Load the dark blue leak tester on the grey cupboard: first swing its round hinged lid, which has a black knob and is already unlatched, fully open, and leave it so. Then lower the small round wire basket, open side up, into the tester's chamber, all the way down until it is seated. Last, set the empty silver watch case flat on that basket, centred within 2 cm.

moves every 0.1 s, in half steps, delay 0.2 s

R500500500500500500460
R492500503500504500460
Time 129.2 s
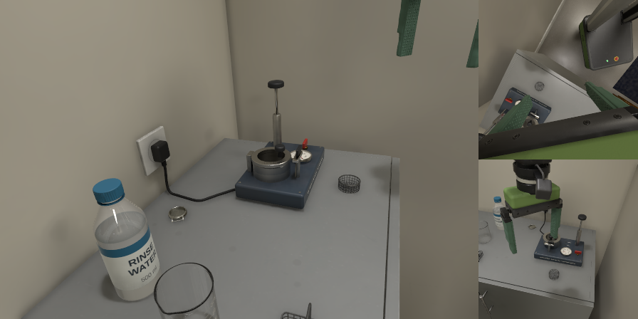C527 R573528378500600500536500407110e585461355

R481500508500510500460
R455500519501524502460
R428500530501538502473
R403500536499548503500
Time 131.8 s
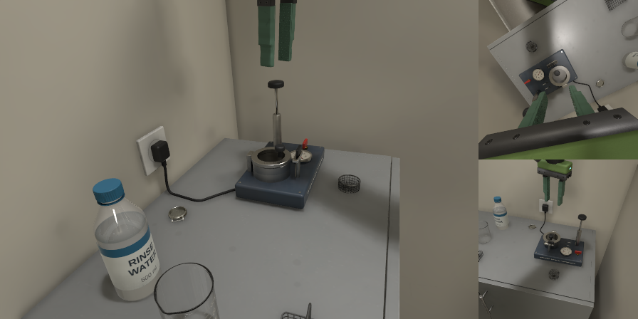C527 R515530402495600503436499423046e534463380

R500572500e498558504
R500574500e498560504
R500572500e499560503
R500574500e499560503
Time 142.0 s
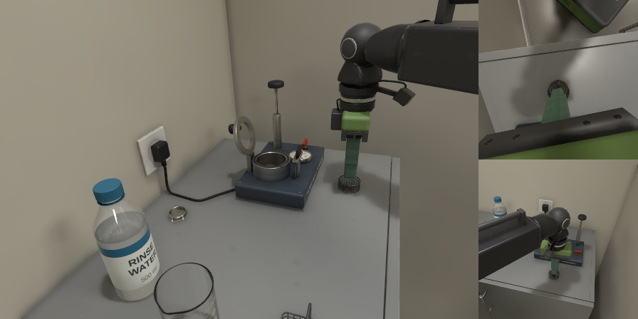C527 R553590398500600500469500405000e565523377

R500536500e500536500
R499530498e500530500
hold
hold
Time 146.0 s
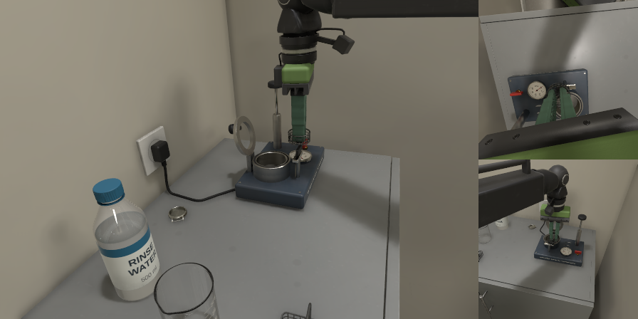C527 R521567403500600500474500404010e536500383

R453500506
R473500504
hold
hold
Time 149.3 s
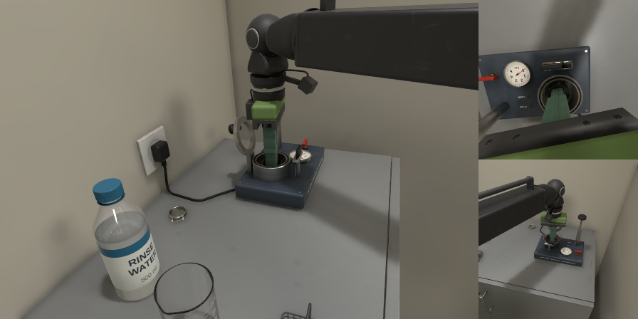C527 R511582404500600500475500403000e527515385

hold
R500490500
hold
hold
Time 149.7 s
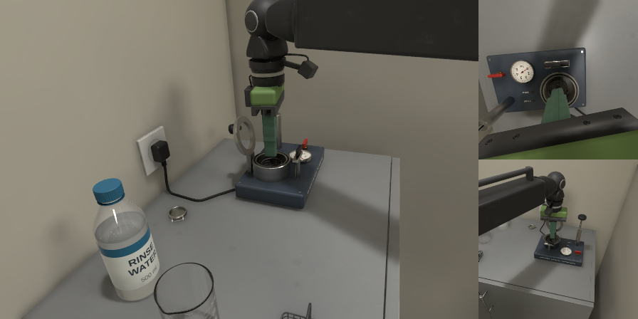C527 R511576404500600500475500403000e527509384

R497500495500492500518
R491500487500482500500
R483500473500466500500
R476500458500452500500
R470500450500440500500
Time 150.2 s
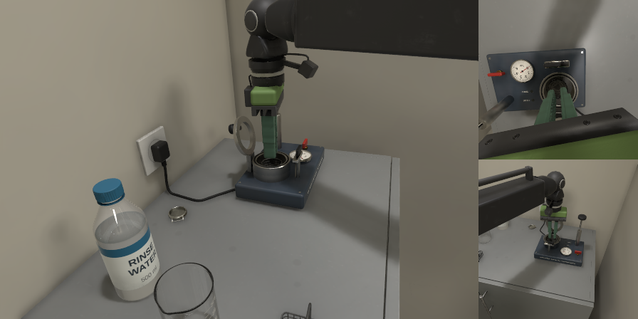C527 R511576403500600500480500402018e526509383

R465500446500434500500
R461500451500432500500
R456500458500430500500
R449500465500430500500
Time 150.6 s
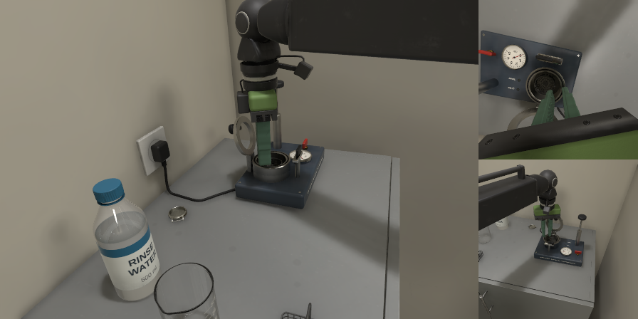C527 R506576395500600500513500401018e522509376

R445500473500430500500
R439500479500430500500
R436500486500432500500
R432500486498432501500
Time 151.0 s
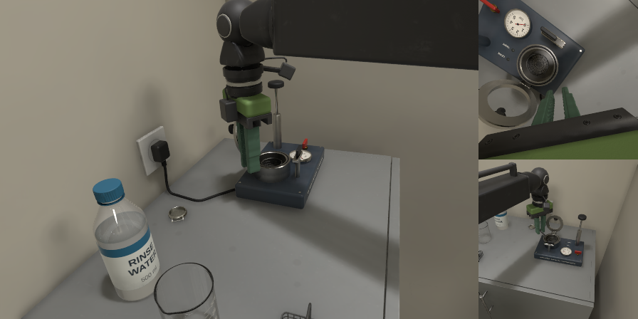C527 R497576389500600500551500414018e514509371

R432500486498432501500
R434500490500430500500
R434500490500430500500
R434500490500430500500
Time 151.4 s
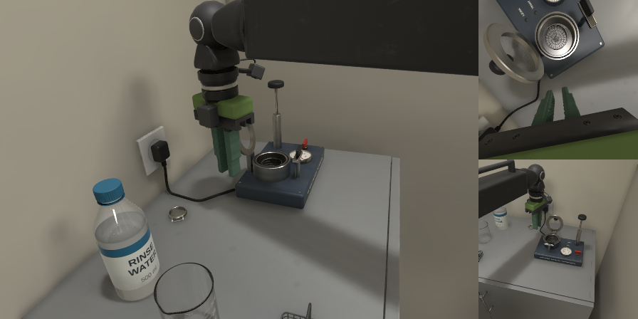C527 R487576387500600500580500440018e504509370

R434500490500430500500
R434500490500432500500
R433500491501432502500
R437500490499438503500
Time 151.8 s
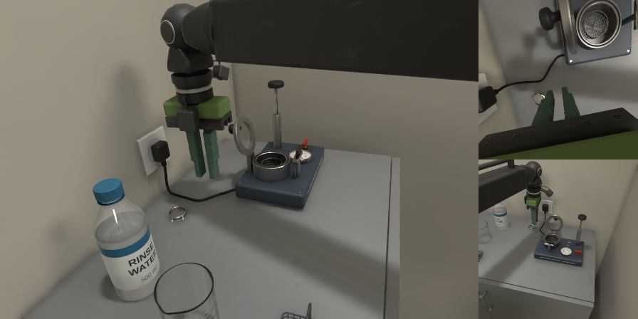C527 R476576386501600500597499476018e493509370

R449500489498446501500
R464500493500460500500
R475500495500474500500
hold
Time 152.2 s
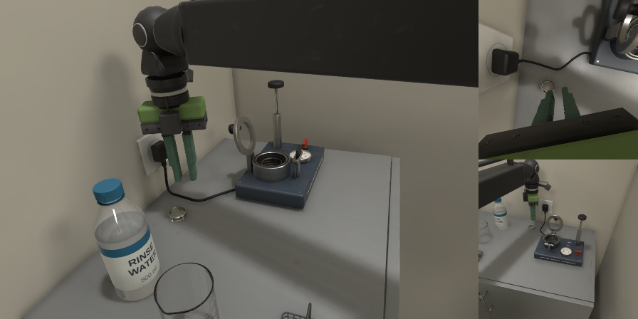C527 R466576384500600500600500510018e485509369

hold
hold
hold
R500504500
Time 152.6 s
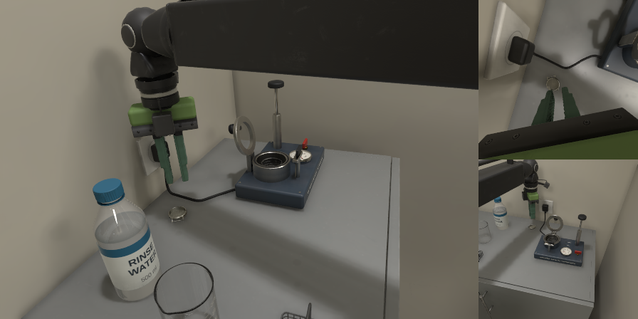C527 R464576384500600500598500518018e484509369

R500518500e500518500
R500536500e500536500
R500556500e500550500
R500566500e500558500
R500570500e500560500
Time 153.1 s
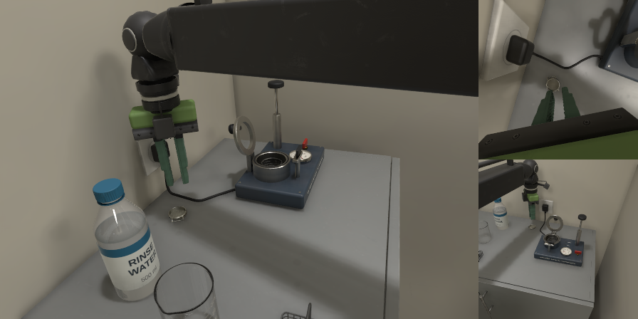C527 R464580384500600500598500518018e484514369

R500566500e500560500
R500554500e500554500
R500534500500498500500
hold
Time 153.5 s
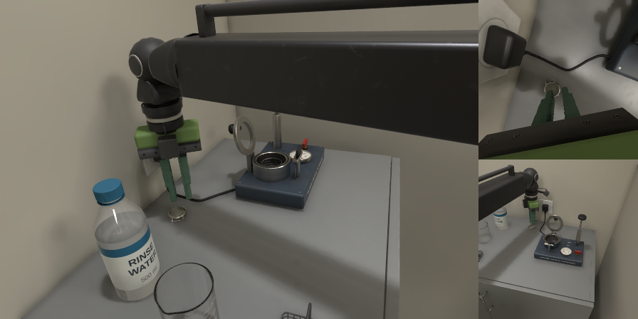C527 R464590384500600500598500518018e484524369

hold
hold
R498502501
R498510501e500510500
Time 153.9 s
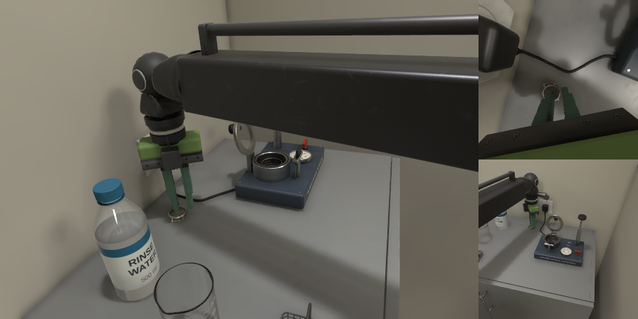C527 R464593384500600500598500519018e484526369

R500520500e500520500
R500526500e502526499
R500522500e502522499
hold
hold
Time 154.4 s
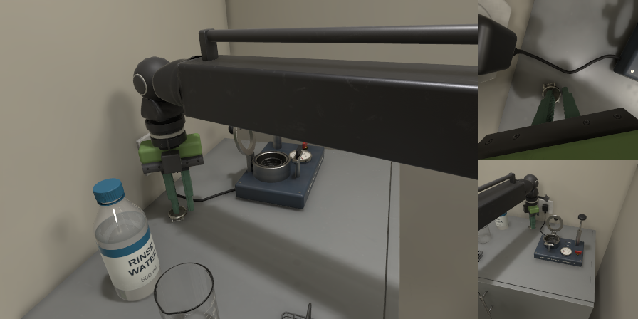C527 R464596384500600500598500519018e484529369

hold
R499498498500500500488
hold
hold
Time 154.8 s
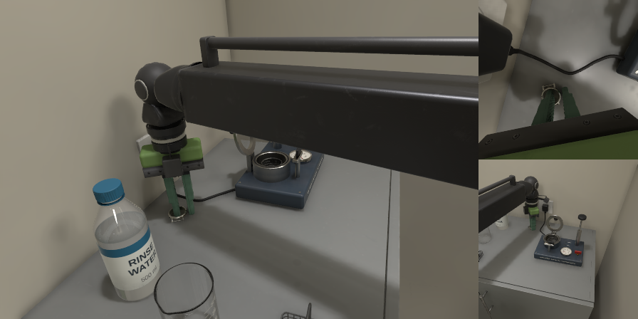C527 R464597384500600500598500519016e484530369

R500500500
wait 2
R500498500
R500488500e502488499
R500470500e502470499
R500450500e502454499
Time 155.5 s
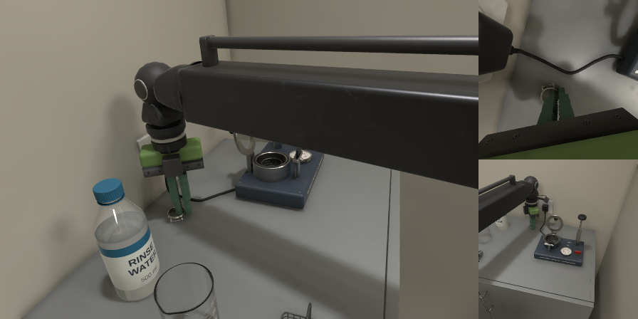C527 R464596384500600500598500519006e484529369

R500434500e502444499
R500426500e500440500
R500426500e500440500
R500426500e502440499
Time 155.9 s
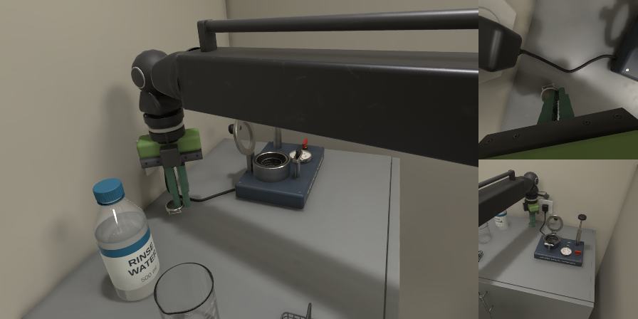C527 R464589384500600500598500519006e484521369

R500430500e502440499
R500440500e502442499
R500458500
hold
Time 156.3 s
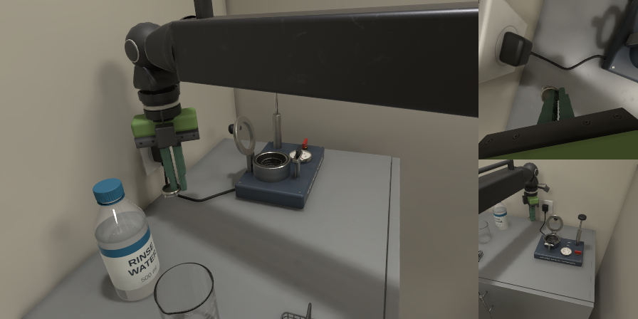C527 R464579384500600500598500519006e484511369

hold
hold
R509500499500508500500
R520500498500518500500
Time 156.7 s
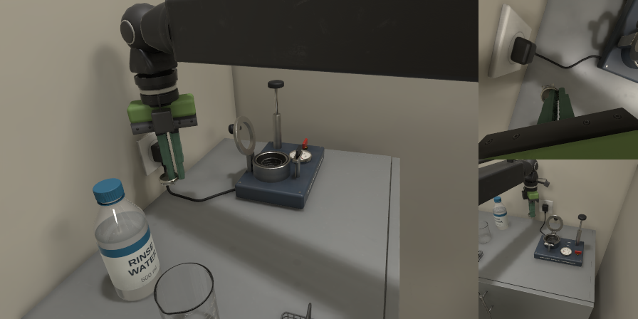C527 R464575384500600500598500519006e484508369

R539500497500536500500
R557500494500550500500
R570500495500562500500
R576500494500568500500
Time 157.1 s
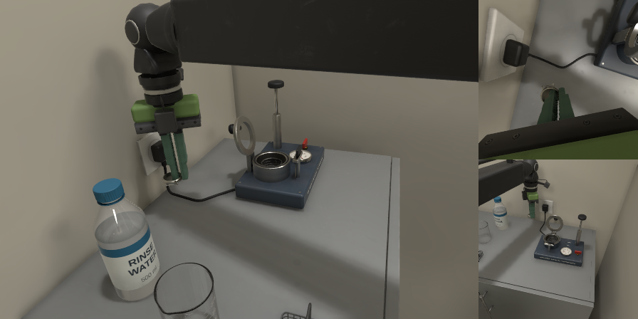C527 R468575384500600500600500507006e489508368

R579500494500570500500
R579500494500570500500
R583500493499570498500
R583500493499572498500
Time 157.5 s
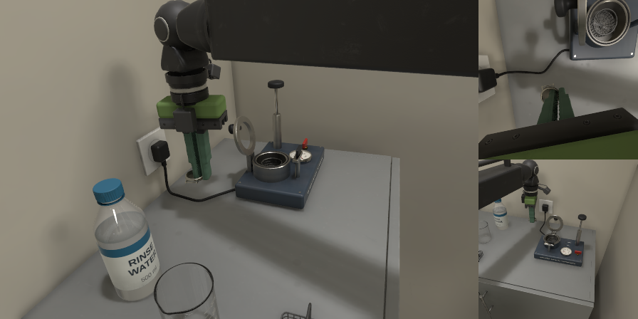C527 R480575383499600500595501469006e501508366

R581500495499572498500
R579500499499572498500
R567500509500570500500
R565500523502570499500
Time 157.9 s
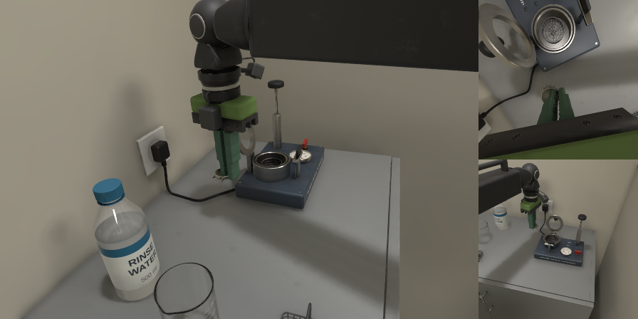C527 R494575382499600500575500434006e514508365

R555500537502572499500
R547500543499572498500
R539500556499572498500
R532500563499568498500
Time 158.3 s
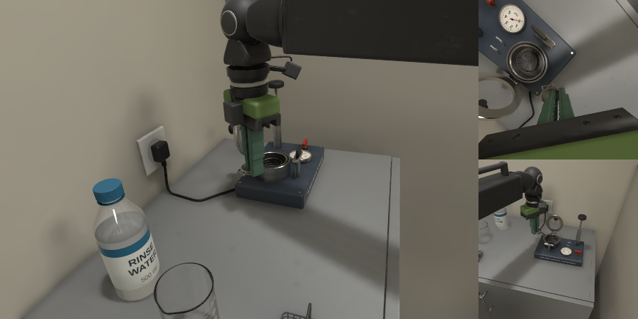C527 R504575385500600500543501410006e523508368

R525500568502562499500
R522500560502554499500
R512500542500540500500
R509500528500528500500
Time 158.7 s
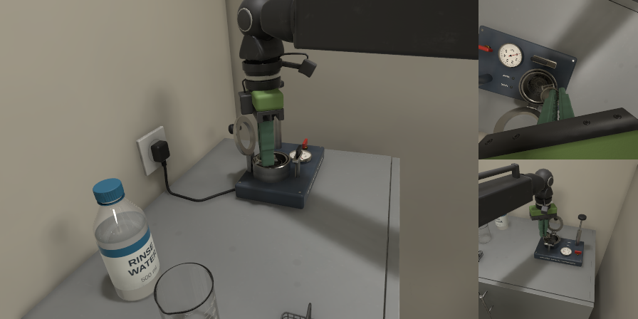C527 R509575395500600500506500400006e526508378

R505500514
hold
hold
hold
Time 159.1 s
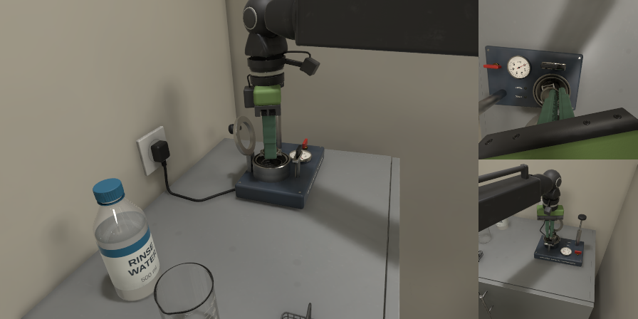C527 R511575400500600500490500400006e527508381

R500502500
R500510500e500510500
R500524500e500524500
R500532500e500534500
R498532501e500532500
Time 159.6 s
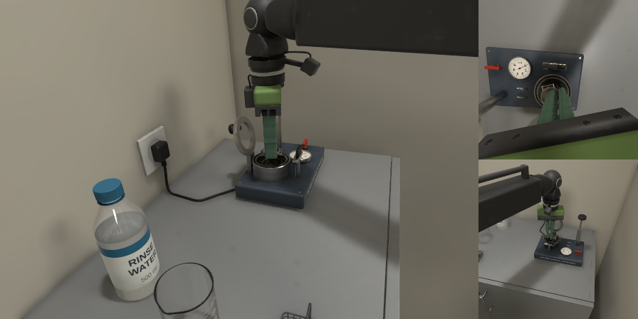C527 R511576400500600500490500400006e527509381

hold
hold
hold
hold
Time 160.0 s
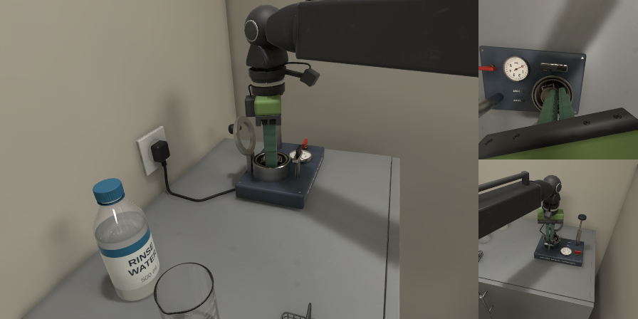C527 R511581400500600500490500400006e527514381

R500500500500502500504
hold
hold
hold
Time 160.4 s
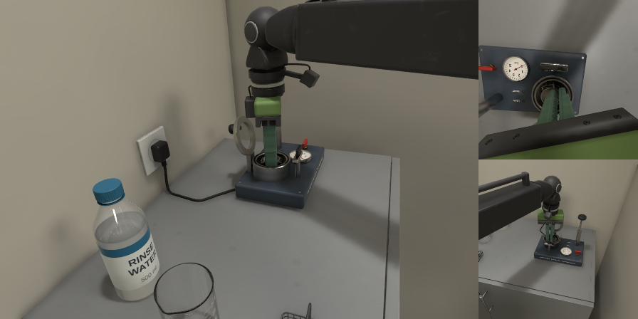C527 R511581400500600500490500401010e527514381

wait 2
R499496498
R499484498e500486500
R499466498e500468500
R500450500e500452500
R500440500e500444500
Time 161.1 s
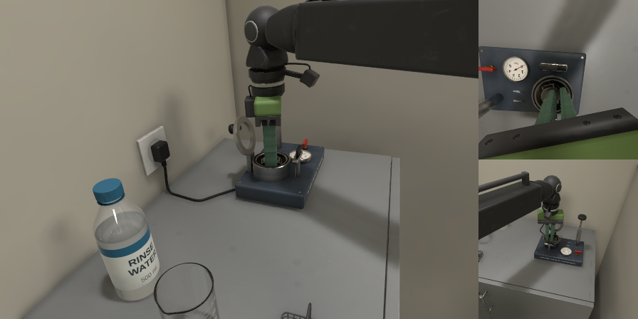C527 R511579400500600500489500401010e527512381

R500442500e500442500
R500454500e500454500
hold
hold
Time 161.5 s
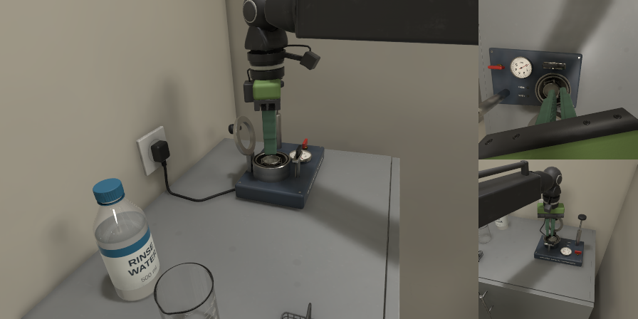C527 R511570400500600500489500401010e527502381

hold
hold
R509500489500500500540
R520500476500500500540
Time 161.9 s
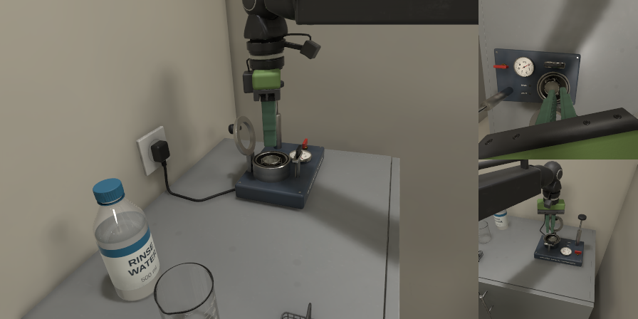C527 R511568400500600500489500401010e527501381

R540500453500500500540
R558500433500500500538
R571500417
R577500410
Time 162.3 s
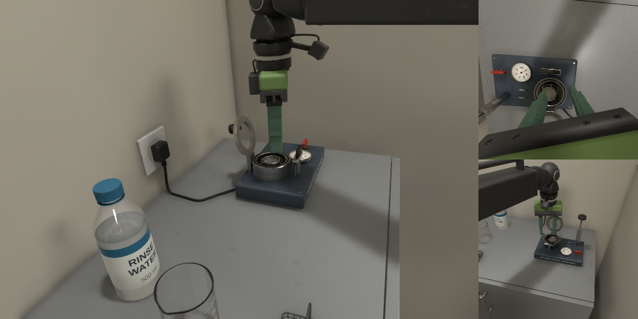C527 R516568394500600500489500401060e532501375

R573500415
R564500427
R547500445
R531500464
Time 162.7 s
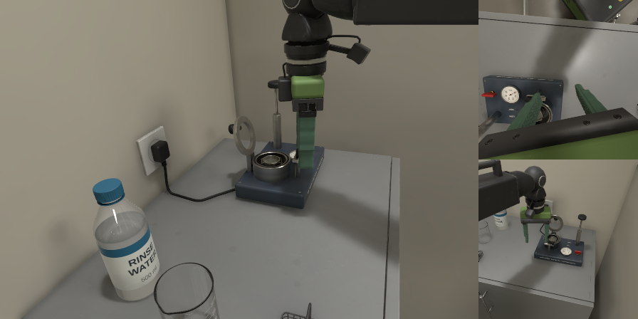C527 R528568380500600500489500401069e544501361

R516500481
hold
hold
hold
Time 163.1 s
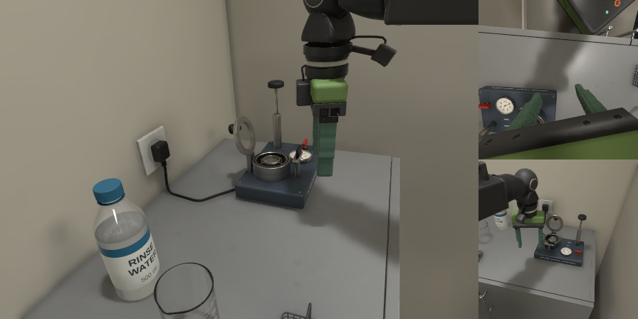C527 R532568376500600500489500401069e548501357

hold
hold
hold
hold
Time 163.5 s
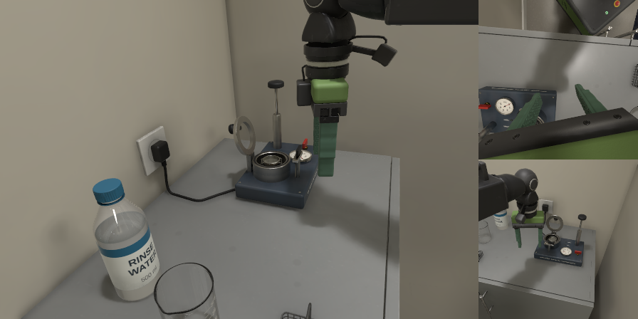C527 R532568376500600500489500401069e548501357

hold
hold
hold
hold
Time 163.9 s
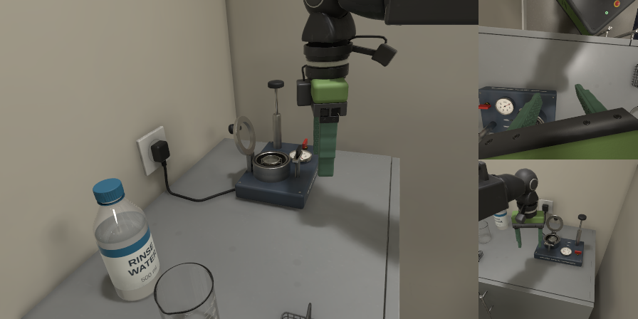C527 R532568376500600500489500401069e548501357

done
